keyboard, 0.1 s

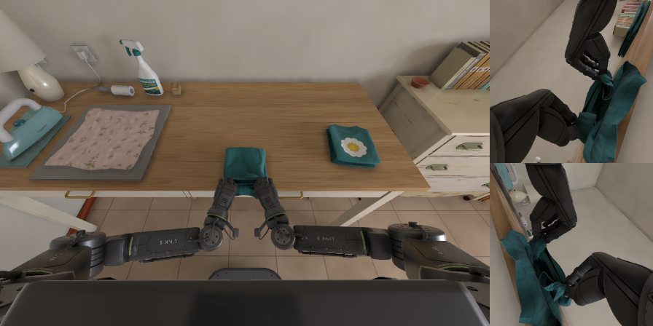R 54 559 312, -2 52 85, -45 -77 46, 0, tips 11 34 104, 19 42 106, 3 43 106, -11 38 103, -23 40 92. L -50 559 310, -2 53 85, -43 76 -48, 0, tips 12 -29 104, 18 -41 105, 3 -41 107, -10 -38 103, -24 -40 92. Base. Head 0 54. Camera 1403, 0 81 58, 100 0 0

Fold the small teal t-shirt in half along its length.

R> f2 s2 L> f2 s2 i1
